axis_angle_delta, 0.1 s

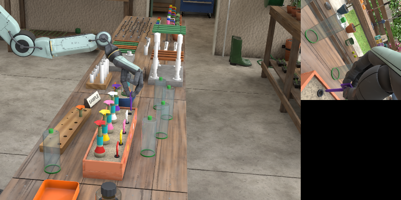R 789 174 160, 15 -45 -88, 98 18 8, 0, tips 19 46 148, 31 66 150, 8 64 150, -13 51 68. Base. Camera 1270 -1466 817, -22 90 -37, 97 25 5

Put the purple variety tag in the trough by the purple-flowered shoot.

position: -0.1 0.0 -0.6; rotation: -0.02 0.23 0.97 2.4; gripper: 0.0; thumb: 0.1 1.1 -0.4; index: -0.1 -0.4 -0.1; middle: -0.1 -0.6 -0.3; ring: 0.0 0.0 0.0
base: 0.0 0.0 0.0
